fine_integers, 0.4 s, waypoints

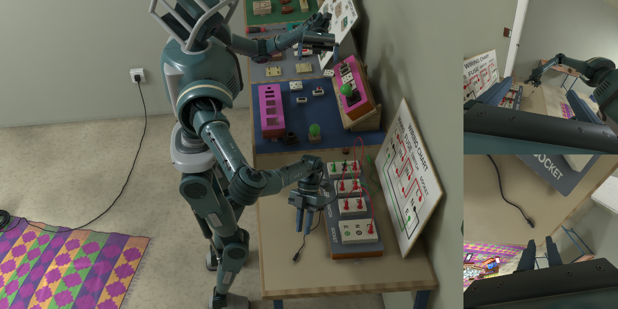R 320 -440 927, -19 -54 -82, 73 -63 25, 21. L 431 59 1230, -15 -99 -7, -98 14 14, 110. Base. Camera 200 -1568 2320, -5 73 -68, 100 -2 -9
32050,-43992,92686,24340,10042,-5453,2127,43088,5935,122985,12158,-12358,9655,11000,0,0,0

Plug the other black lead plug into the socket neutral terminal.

29602,-45783,86721,22521,12678,-9427,2127,43084,5934,122951,12156,-12354,9651,11000,6,-4,0
